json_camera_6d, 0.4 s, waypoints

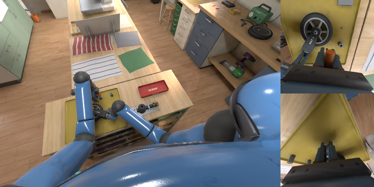R -203 162 840, -37 40 84, -22 84 -49, 13. L -303 36 805, 0 51 86, -15 -85 50, 21. Base. Camera 840, 0 -51 -86
{"right": {"position": [-0.203, 0.162, 0.840], "rotation": [0.903, 0.366, 0.226, -0.217, 0.842, -0.494], "gripper": 0.013}, "left": {"position": [-0.303, 0.036, 0.805], "rotation": [-0.988, 0.129, -0.079, -0.151, -0.851, 0.504], "gripper": 0.021}, "base": [0.000, 0.000, 0.000]}

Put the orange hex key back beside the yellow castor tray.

{"right": {"position": [-0.203, 0.162, 0.840], "rotation": [0.903, 0.365, 0.228, -0.216, 0.842, -0.494], "gripper": 0.000}, "left": {"position": [-0.254, -0.012, 0.861], "rotation": [-0.964, 0.229, -0.133, -0.265, -0.827, 0.495], "gripper": 0.000}, "base": [0.000, 0.000, 0.000]}
